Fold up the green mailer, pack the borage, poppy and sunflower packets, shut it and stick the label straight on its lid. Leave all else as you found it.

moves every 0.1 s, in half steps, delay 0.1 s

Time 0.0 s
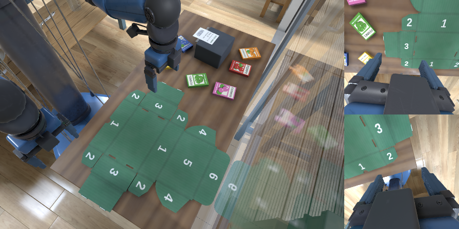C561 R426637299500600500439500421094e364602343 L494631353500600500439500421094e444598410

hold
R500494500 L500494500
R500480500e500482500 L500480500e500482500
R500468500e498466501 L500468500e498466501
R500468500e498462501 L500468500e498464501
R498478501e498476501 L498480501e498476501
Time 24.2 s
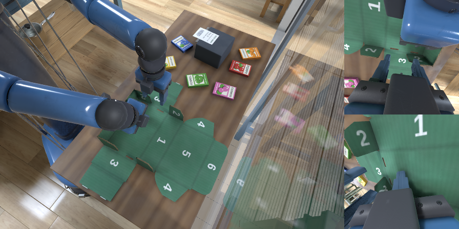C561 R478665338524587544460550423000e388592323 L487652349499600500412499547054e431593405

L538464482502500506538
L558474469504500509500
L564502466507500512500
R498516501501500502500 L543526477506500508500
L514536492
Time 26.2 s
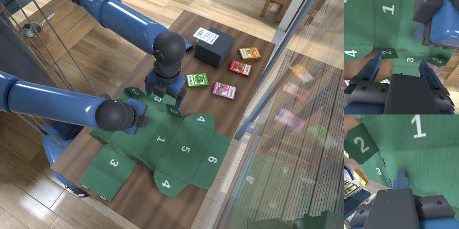C561 R478665338524586545460551424000e388592322 L494649345493600503412493547093e440590398

L469504520507500510500
L469508520
L468512518504500509500
L470516517
L472518516
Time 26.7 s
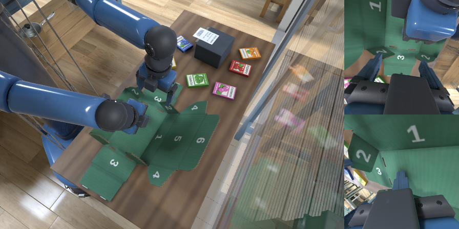C561 R478665338524586545460551424000e388592323 L487647349490599505412489547093e435591402

L474520515505500507500
L476520515
L481520512502500506500
L487520510501500502500
L494516507499500498500
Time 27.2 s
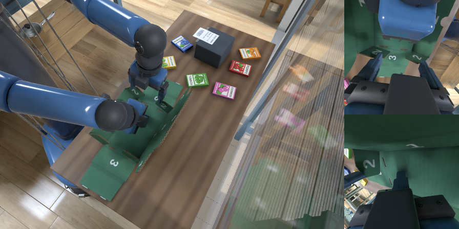C561 R478665338524586544460551424000e388592323 L480649352489599505413488547092e431593406

L499510503498500496500
L509506496498500496500
L518506492498500494500
L526508489497500493500
L526512489496500491500
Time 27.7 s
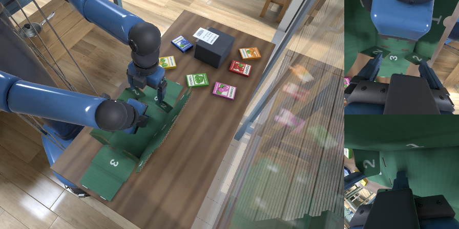C561 R478665338524586544460551424000e388592323 L481649352496600502412495547093e428594408

L517512493
L507514497500500500500
hold
hold
L501514502501500502497
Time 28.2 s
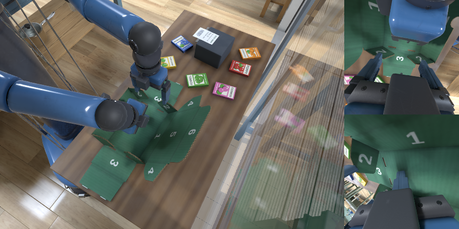C561 R478665338525586544460551424000e388592323 L484649350501600499412501547092e429594407

hold
L501516502
L501520502
L501522502502500504477
L501528502
L503528501501500502477
